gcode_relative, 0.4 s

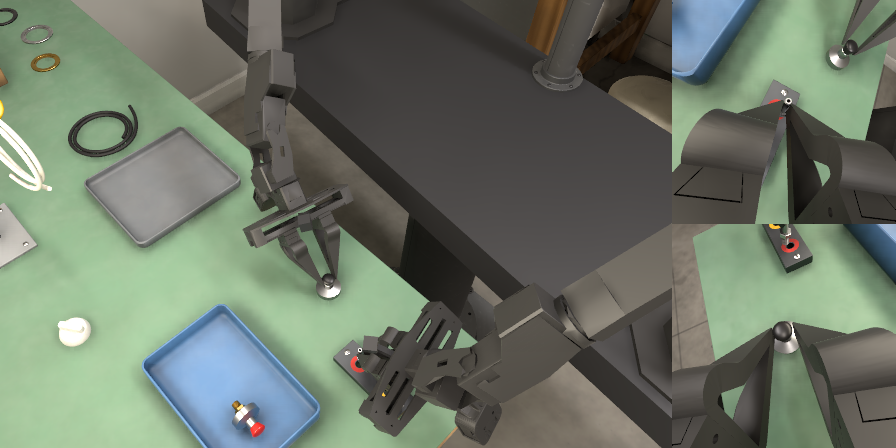R 376 76 31, 7 71 -71, 100 -9 1, 19. L 410 209 40, 11 -63 -77, -94 -31 12, 5. Camera 626 416 706, -37 -47 -80, -79 61 1

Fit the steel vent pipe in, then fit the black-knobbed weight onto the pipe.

T1 G91 G1 X0.0 Y0.7 Z-0.1 A0.1 B-0.2 C-0.1 S6.4
T2 G91 G1 X2.0 Y-0.2 Z-0.4 A0.1 B-0.5 C0.2 S0.0
